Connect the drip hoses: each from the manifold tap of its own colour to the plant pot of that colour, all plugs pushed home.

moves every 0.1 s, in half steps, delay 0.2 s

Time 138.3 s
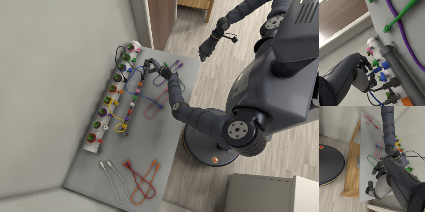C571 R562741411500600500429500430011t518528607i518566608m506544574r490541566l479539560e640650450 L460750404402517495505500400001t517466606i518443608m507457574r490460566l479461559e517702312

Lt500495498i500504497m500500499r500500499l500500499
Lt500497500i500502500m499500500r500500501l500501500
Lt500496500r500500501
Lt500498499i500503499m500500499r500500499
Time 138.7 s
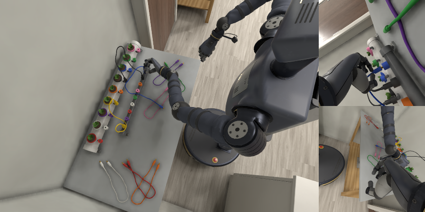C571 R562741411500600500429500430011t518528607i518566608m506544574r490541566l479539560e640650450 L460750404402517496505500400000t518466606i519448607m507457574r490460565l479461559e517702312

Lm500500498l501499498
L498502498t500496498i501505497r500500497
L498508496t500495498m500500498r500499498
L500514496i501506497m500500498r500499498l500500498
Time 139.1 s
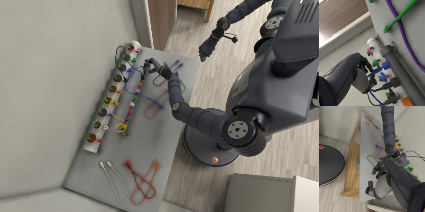C571 R562741411500600500429500430011t518528607i518566608m506544574r490541566l479539560e640650450 L460750404402517496505500400000t518465606i519448608m506457572r490460564l479461558e517702312

L500516496t501494498m500500498r500499498
Lt502493497i502507496m500500498
Lt502492496i502508495
hold
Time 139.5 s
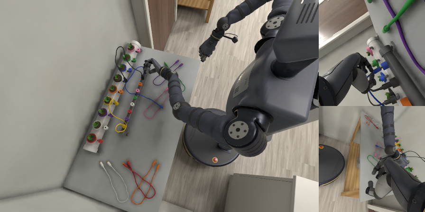C571 R562741411500600500429500430011t518528607i518566608m506544574r490541566l479539560e640650450 L460751404401517496504501400000t516465606i520448608m506457570r490459562l479461556e518702312

Lt501491495i499510493m500499499r500500499l500499499
hold
L502518494t501490495i499511493m500500498r500500498l500499499
hold
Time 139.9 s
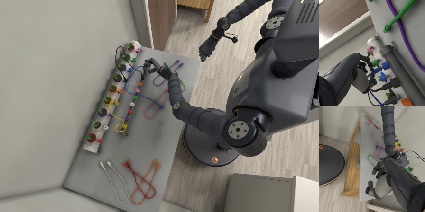C571 R562741411500600500429500430011t518528607i518566608m506544574r490541566l479539560e640650450 L460751404402517496505501400000t516465606i520448608m506456569r490459561l478460555e518702312

Lt503489494i502512492l501500499
L504520494
L506526494t503487493i502513491m500499499r500499499
L508530494498500498500
L508534494t503486492i503514490r500499499l500500499
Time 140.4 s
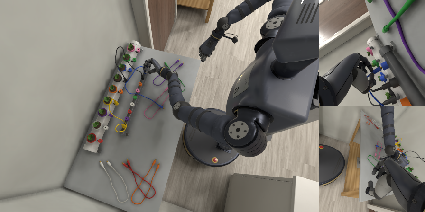C571 R562741411500600500429500429011t518528607i518566608m506544574r490541566l479539560e640650450 L460751403401516496505501400000t516464606i519448609m506457567r490459560l479460554e518702312

L502536494
L498534494t503485491i503516488m500500499r500500499
hold
L498530492
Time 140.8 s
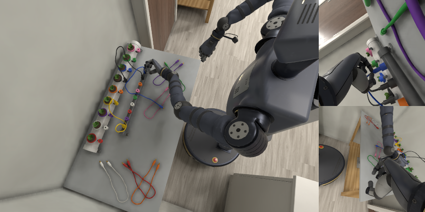C571 R562741411499600501429500429011t518528607i518566608m506544574r490541566l479539560e640650450 L461753404401516496504501400000t516464606i519448609m506456566r490458559l479460553e519702314

Lt504484491i504517487m500500499r499499499l500499499
Lt504483490i504518486
hold
Lt504482489i505519485m500500499r500500499l500500499
L498528492
L500516494
L500502500t504481488i505520484m500499499r500499499
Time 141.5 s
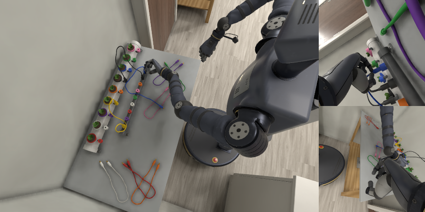C571 R563741411499600501429500429011t518528607i518566608m506544574r490541566l479539560e640650450 L461753403401516496504501400000t516464606i519448609m506456564r490457557l478459552e519702314

L500498500t504485491i504515488m500500501r500500501l500500501
L500498500t502494496i501503494m500499504r500500503l501501504
Lt501503500i499492498m500501505r500501504l501503505
Lt501505500i499490499m500501508r500502507l501502506
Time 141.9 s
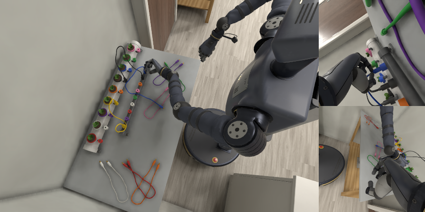C571 R562741411500600500429500429011t518528607i518566608m506544574r490541566l479539560e640650450 L461752403402518496505500400000t516464606i519448609m506455564r490457557l478459552e518703312

Lt501506502i499490501
Lt500503501i499496501m500501504r500502503
Lm500500502r500500502l500500501
L502500500i500501500
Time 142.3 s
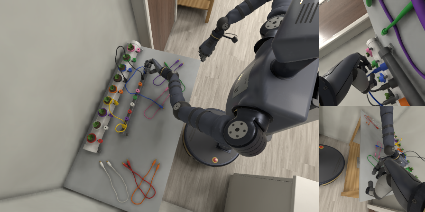C571 R562741411500600500429500430011t518528607i518566608m506544574r490541566l479539560e640650450 L461752404402517495505500400006t518468607i518437608m506456573r490459564l479461559e518702312

L518490499r500500501
L538478501500502500500
L548462502500510494500
L548446500499522486500t500503500i500498500e450494440
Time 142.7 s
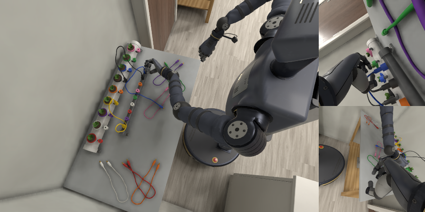C571 R562741411500600500429500430011t518528607i518566608m506544574r490541566l479539560e640650450 L464751404402517496504500400006t517468607i518438608m506456574r490460566l478461559e517703310

L542432496499528482500i499497500e435482432
L536428493497530480500e436472438
L531432479497530476500e437464434
L529440461495526472500
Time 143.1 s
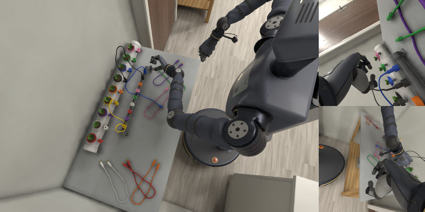C571 R562741411500600500429500429011t518528607i518566608m506544574r490541566l479539560e640650450 L474739404404527511488500401010t517471607i517435608m506456574r490460566l478461559e506701297

L522462439493524470500
L513484423491520470500
L507504414489516468500
L505514416487514466500
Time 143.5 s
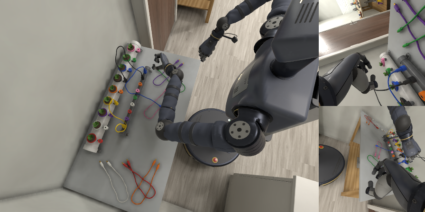C571 R562741411500600500429500430011t518528607i518566608m506544574r490541566l479539560e640650450 L480730395416546527470500405011t517471607i517435608m506456574r490460566l478461559e494692280

L503526422487510464500
L503534428485506465500e476450445
L503538432485502465500e480452457
L504538436485500465500
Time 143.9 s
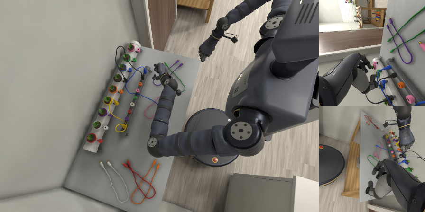C571 R562741411500600500429500429011t518528607i518566608m506544574r490541566l479539560e640650450 L482734378432567529461500408011t517471607i517435608m506456574r490460566l478461559e489682265

L502536438485496463500
L502534438485494465500
L502530440485494465500
L504526442487492464500
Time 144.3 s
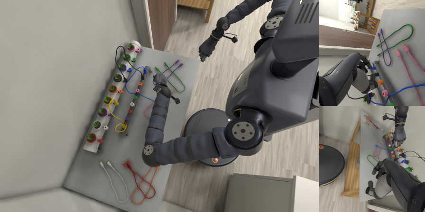C571 R562741411500600500429500430011t518528607i518566608m506544574r490541566l479539560e640650450 L484742364452585520462500408011t517471607i517435608m506456574r490460566l478461559e486673257

L504524446487490464500
L504526448487490464500
L502530454489488466500
L503538462489488466500
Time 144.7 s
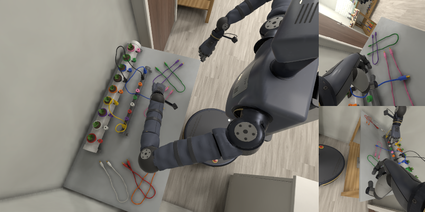C571 R562741411500600500429500430011t518528607i518566608m506544574r490541566l479539560e640650450 L485749351474596509467500405011t517471607i517435608m506456574r490460566l478461559e484665254

L503542472491488470500e500508506
L503542482493490476500e504522506
L504538490e506526504
L502530496500498496500e504520506
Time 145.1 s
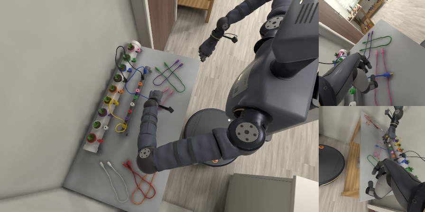C571 R562741411500600500429500429011t518528607i518566608m506544574r490541566l479539560e640650450 L486757344496600501476500403011t517471607i517435608m506456574r490460566l478461559e484666254

L500518500
L500508500
hold
hold
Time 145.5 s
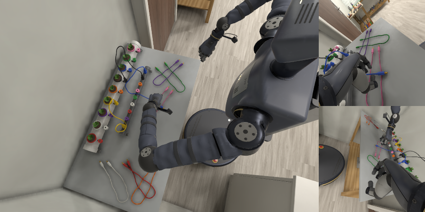C571 R562741411500600500429500429011t518528607i518566608m506544574r490541566l479539560e640650450 L487762343500600500477500403011t517471607i517435608m506456574r490460566l478461559e485669255

L500504502502510506500t500498499i500502499
L502508502504520512500t501493497i501507497m500500498r500500498l501499499
L502510502507524514500t501497499i501503499m499500500r500499500l501500500
L502510502507522516500t501493497i501507497m500500498r500500498l500499498
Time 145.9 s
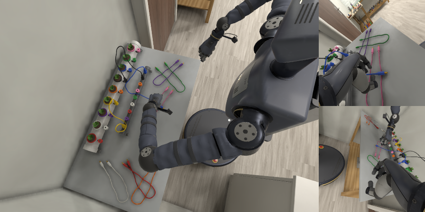C571 R562741411500600500429500429011t518528607i518566608m506544574r490541566l479539560e640650450 L487763343497600501472501404009t517470606i518436608m506456574r490460566l478461559e485670255

L502510502507522516500t500502502i500498502m500500501r500500501l500500501
L502510504507524516500
L502510502507524516500i499496502m500500502
L502512502507520514500
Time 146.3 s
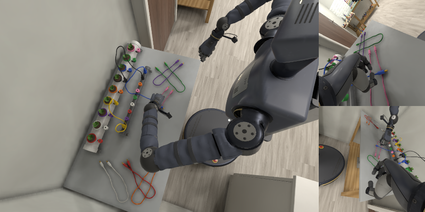C571 R562741411500600500429500430011t518528607i518566608m506544574r490541566l479539560e640650450 L487765344486599508456501410003t518466605i518440607m506457573r490460565l479461559e486673255

L502524502504512508500
L500538500
L500538500
L500530500
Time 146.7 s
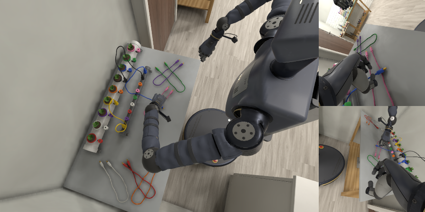C571 R562741411500600500429500430011t518528607i518566608m506544574r490541566l479539560e640650450 L487769345480597513446500416007t518469607i518437608m506457574r490460566l479461560e488678255

L500520500
L500512500
L500506500
hold
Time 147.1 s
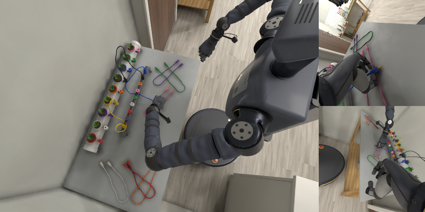C571 R562741411500600500429500430011t518528607i518566608m506544574r490541566l479539560e640650450 L487775345480597513446500416007t518469607i518437608m506457574r490460566l479461560e490682256

hold
Lt500496500i501504500
Lt500495500i501505500
Li501505500
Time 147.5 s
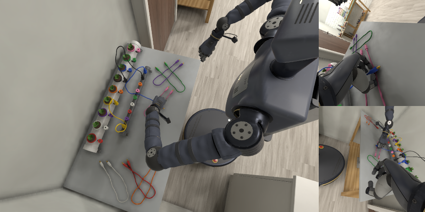C571 R562741411500600500429500430011t518528607i518566608m506544574r490541566l479539560e640650450 L487776345480597513446500416007t518468607i518437608m506457574r490460566l479461560e490682256

Lt500501499i500501499
Lt500495496i501507496m500500498r500500499l500500499
Lt501488492i502513492m500500497r500500497l500500497
Lt502482490i503516490m500500497l501500497
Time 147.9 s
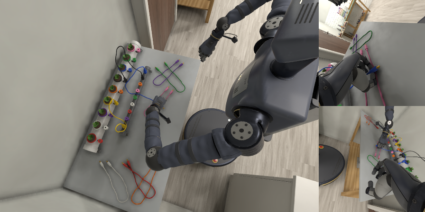C571 R562741411500600500429500430011t518528607i518566608m506544574r490541566l479539560e640650450 L487776345480597513446500416003t518466607i518440608m506457574r490460566l479461560e490682256

Lt502484491m500500497r500500497
Lt502483491i503516490m500500497r500500497l501499498
Li503517490m500500497l501499498
Lm500500497r500500497l500500498
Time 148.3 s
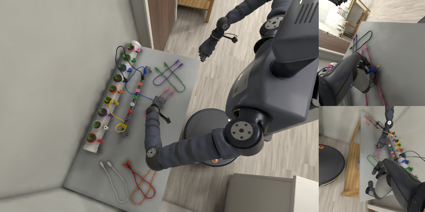C571 R562741411500600500429500429011t518528607i518566608m506544574r490541566l479539560e640650450 L487776345480597513446500416000t518464605i519442607m506456570r490460562l479461557e490682256

Lm500500497r500500497l500500498
L500498500e496492504
L500488500t503484491m500500497r500499497l500499498
L498476504
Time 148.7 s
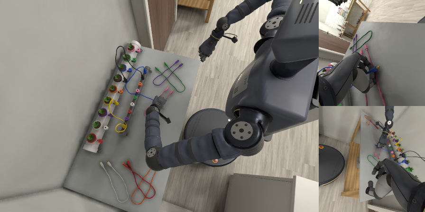C571 R562741411500600500429500430011t518528607i518566608m506544574r490541566l479539560e640650450 L487776345480597513446500416000t517463605i519442607m506456566r490460559l479460554e489681256

L496462506500494504500
L496452510502486506500m500499498r499499499l500499499
L495448516504482508500e486462497
L495452520504480508500e501494482
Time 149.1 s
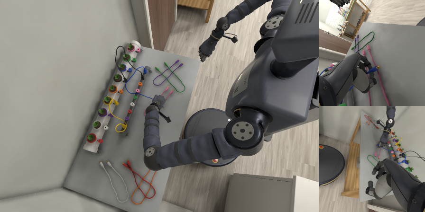C571 R562741411500600500429500429011t518528607i518566608m506544574r490541566l479539560e640650450 L486770346477597513448499414000t518464605i519442607m506456564r490459557l478459552e486674257

L491452524506478510500i503517489r500498499
L487446533507474516500
L480436543507472522500
L474432553509472526500
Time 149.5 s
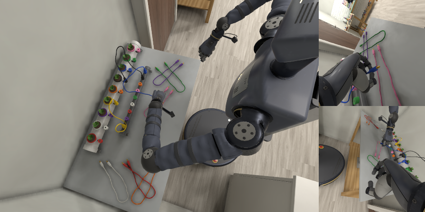C571 R562741411500600500429500429011t518528607i518566608m506544574r490541566l479539560e640650450 L484759350469594513462500408000t518464605i519442607m506455562r490457556l478458551e488676252

L474434559509476530500
L472438561507480532500
L470438563507486534500
L470444565505490536500
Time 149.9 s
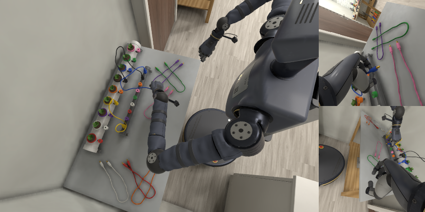C571 R562741411500600500429500429011t518528607i518566608m506544574r490541566l479539560e640650450 L479745361450586510480500402000t518464605i519442607m506455562r490457556l478458551e491685257

L468450563505494536500
L466456563505498538500e498504558
L462462561505502538500
L460474558505506538500
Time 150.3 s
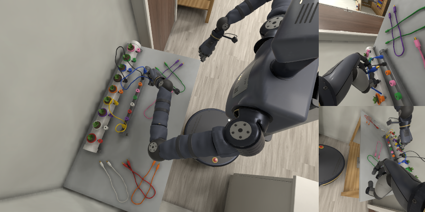C571 R562741411500600500429500429011t518528607i518566608m506544574r490541566l479539560e640650450 L471732375429570509487500401000t518464605i519442607m506455562r490457556l478458551e491687270

L458482554505508536500
L458494550507510536500
L456502548507512536500
L458514542507514534500
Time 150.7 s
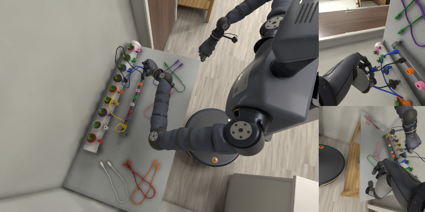C571 R562741411500600500429500429011t518528607i518566608m506544574r490541566l479539560e640650450 L461726388414548515483500401000t518464605i519442607m506455562r490457556l478458551e492689279

L459524536509514532500e525532525
L459544528509514528500e535540525
L459556522507512522500e537538533
L453552518e530524541
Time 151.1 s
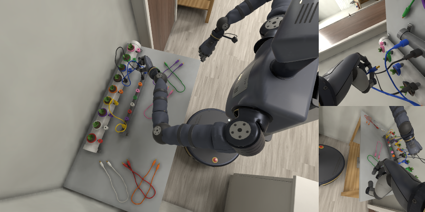C571 R562741411500600500429500430011t518528607i518566608m506544574r490541566l479539560e640650450 L452729397406525525474500403000t518464605i519442607m506455562r490457556l478458551e498696285

L445538518e520508547
L447522516t503484492e512496548
L454510514
L466502509
